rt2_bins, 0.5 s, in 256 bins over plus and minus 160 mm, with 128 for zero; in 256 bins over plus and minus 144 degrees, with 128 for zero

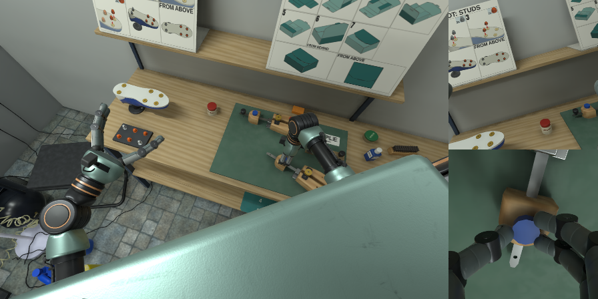R 395 -383 71, 0 0 -100, -78 62 0, 17, tips 0 -17 145, 12 17 146, -12 17 146. L 467 99 427, 71 -70 10, -65 -70 -31, 126, tips 0 75 145, 12 -74 147, -12 -74 147. Base. Camera 113 -22 863, 44 -15 -88, -33 -95 0

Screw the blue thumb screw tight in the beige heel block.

0 125 127 123 128 128 77 252 128 132 126 128 124 126 128 124 126 128 128 128 128 128 128 0 128 128 128 128 128 128 128 128 128 128 128 128
